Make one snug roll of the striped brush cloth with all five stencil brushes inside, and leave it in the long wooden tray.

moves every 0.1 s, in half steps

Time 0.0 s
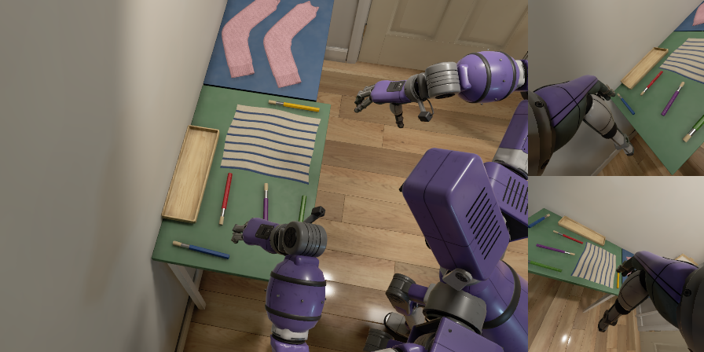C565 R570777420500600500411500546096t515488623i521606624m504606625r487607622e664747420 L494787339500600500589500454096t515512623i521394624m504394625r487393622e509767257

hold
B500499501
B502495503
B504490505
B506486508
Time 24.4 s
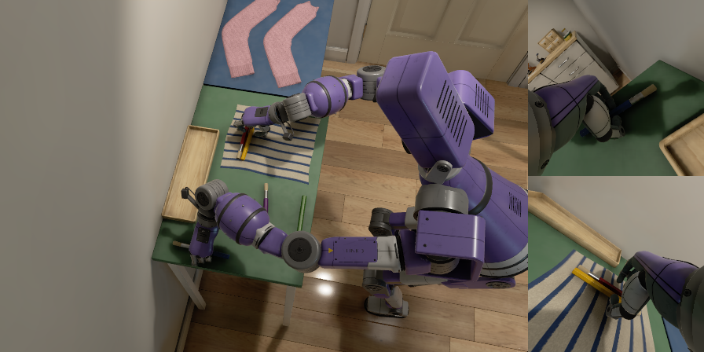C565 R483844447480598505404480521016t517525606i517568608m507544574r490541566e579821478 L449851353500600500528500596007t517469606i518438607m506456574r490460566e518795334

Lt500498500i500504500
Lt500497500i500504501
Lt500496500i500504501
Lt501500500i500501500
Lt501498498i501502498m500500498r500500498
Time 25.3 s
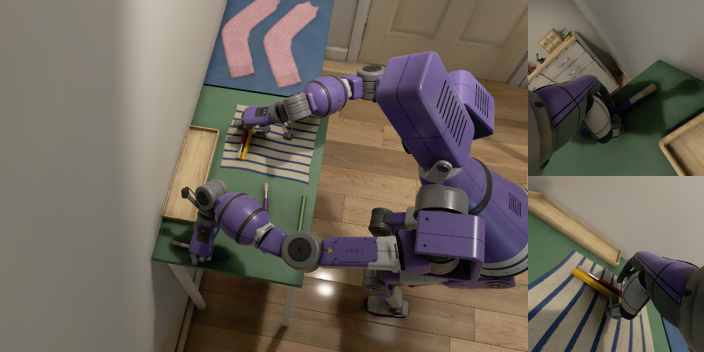C565 R483843447480598505404480521016t517525606i517568608m507544574r490541566e579820478 L449851353500600500529500596003t518467606i518441607m506456571r490460563e518795334

R502470530499500497500 L501456506499508502500m500500497
R507476552498500492500 L506444516499516502500m500500497r500500497
R510482573498500489500 L517448537498526503500
R512490589498500489500 L525460561498532503500m500500497r500499498
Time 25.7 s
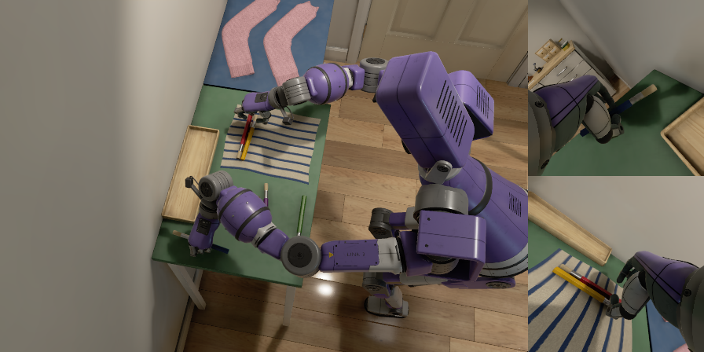C565 R484837455484599504404483522016t517525606i517568608m507544574r490541566e581816482 L450841356498600500537501593003t518467606i518441608m507456567r490460560e517791329

R513494599496500488500 L531476577497536505500e498490499
R512496596496500488500 L533490583497536505500
R511496590498500489500 L534498584498536503500t500497499i501504498m500499499r499499499
R510498580498502489500 L534500584498536503500
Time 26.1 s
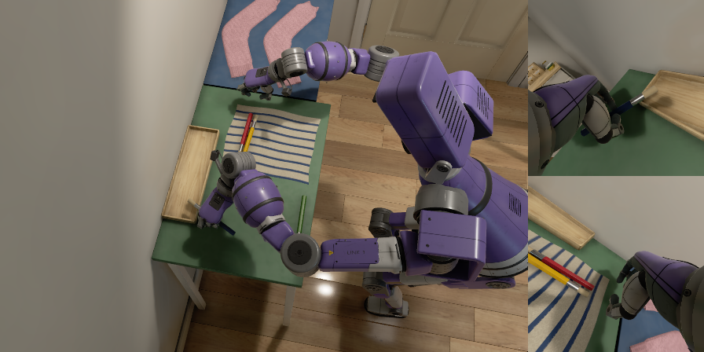C565 R487836476493600501403493522016t517525606i517568608m507544574r490541566e585810488 L456837372494600498561505579002t518466606i518442607m507456565r490459558e517791331

R511500569499502490500e507476514 L533500583497536505500
R507498559500500493500 L536500585497538505500
R507498545 L535500582498536503500
R506498532499500497500 L534502584498536503500e503496533
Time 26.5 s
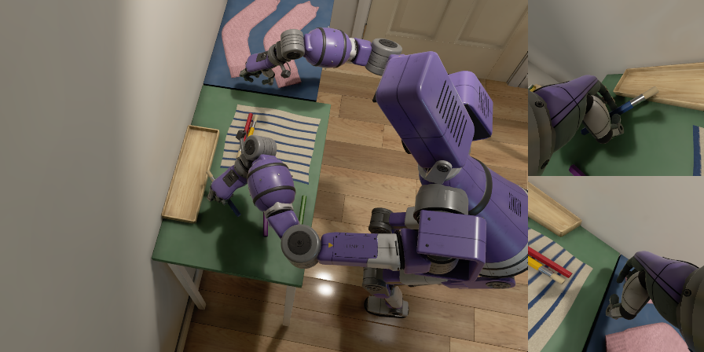C565 R490836491499600500402499522016t517525606i517568608m507544574r490541566e586806491 L465837393490599498582510557003t517466606i519442607m507455564r489458557e517792337

R503500518 L533500585497536505500e503492535
L533498583498536506500e505496534
L534500584500538504500e506500535
L534500581498536503500e508498536
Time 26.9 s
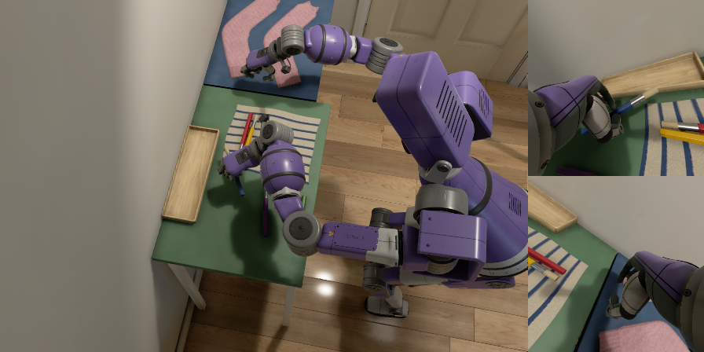C565 R490836494500600500403500522016t517525606i517568608m507544574r490541566e586805491 L472837411486599500594514532003t517466606i519442607m507455564r489458557e518791345

L534500584497536505500e509498541
L533500583497536505500e510498540
L534502581500536504500e511498538
L532502580500536504500e513500539
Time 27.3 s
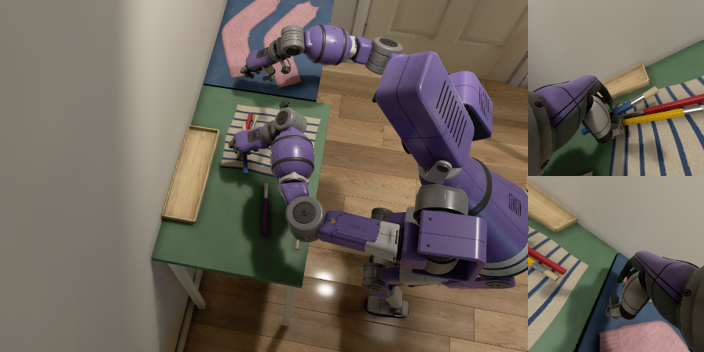C565 R490836494500600500403500522016t517525606i517568608m507544574r490541566e586805491 L480837430482598502598518504003t517466606i519442607m507455564r489458557e521790355

L531512574497534505500e515504536
L528526568498532503500e514510533
L519536545501524503500
L510542525501516503500
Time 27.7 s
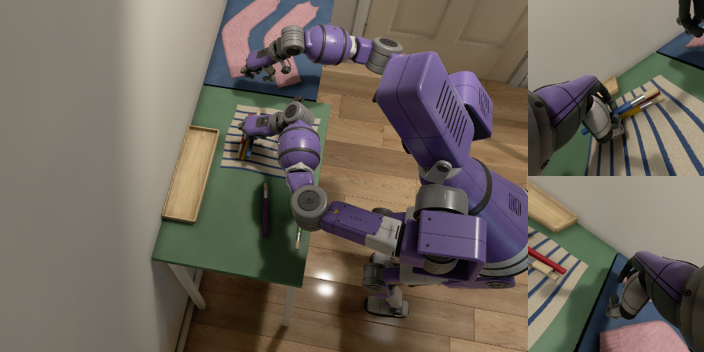C565 R490836494500600500403500522016t517525606i517568608m507544574r490541566e586805491 L485841443480598504597520483003t517466606i519442607m507455564r489458557e524792361

L504536509
L502528504500502500500
L500516500
hold
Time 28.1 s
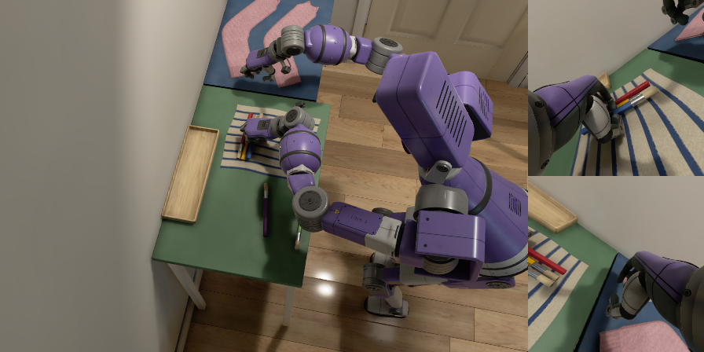C565 R490836494500600500403500522016t517525606i517568608m507544574r490541566e586805491 L486848445480598505595521478003t517466606i519442607m507455564r489458557e525796362

hold
hold
L500498500i500503499
L500496500t500499500i500501500
L500494500t500501500i500499500
